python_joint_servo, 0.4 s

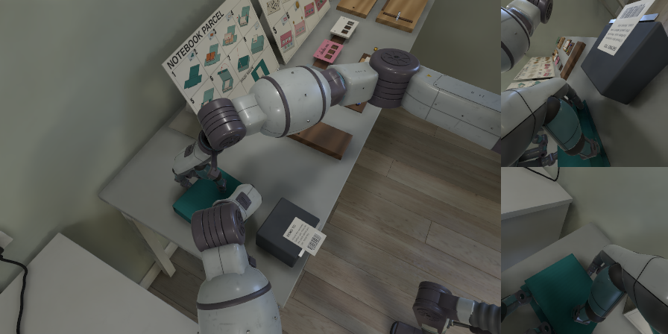R joints 118 22 -80 79 66 -79 43, 879 20 49, -25 -6 -97, 94 22 -25, 49, tips 22 11 153, 21 109 154, 9 54 93. L joints 88 34 -44 101 78 -75 -60, 781 48 35, 40 -7 -91, 19 98 0, 55, tips 24 -7 154, 22 -110 155, 9 -54 93. Torso joints 286. Base. Camera 575 375 836, 24 -49 -84, -89 -45 1
right.servo_j([2.055, 0.380, -1.388, 1.372, 1.148, -1.385, 0.752])
right.gripper.move(0.049)
right.move_thumb(0.022, 0.011, 0.153)
right.move_index(0.021, 0.109, 0.154)
right.move_middle(0.009, 0.054, 0.093)
left.servo_j([1.531, 0.590, -0.772, 1.766, 1.361, -1.310, -1.042])
left.gripper.move(0.055)
left.move_thumb(0.024, -0.007, 0.154)
left.move_index(0.022, -0.110, 0.155)
left.move_middle(0.009, -0.054, 0.093)
torso.move(0.286)
base.move(0.000, 0.000, 0.000)

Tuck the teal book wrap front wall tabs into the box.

right.servo_j([2.030, 0.426, -1.392, 1.471, 1.053, -1.313, 0.815])
right.gripper.move(0.034)
right.move_index(0.023, 0.091, 0.154)
left.servo_j([1.519, 0.591, -0.773, 1.764, 1.350, -1.295, -1.049])
left.gripper.move(0.053)
left.move_thumb(0.017, -0.008, 0.154)
left.move_index(0.019, -0.107, 0.154)
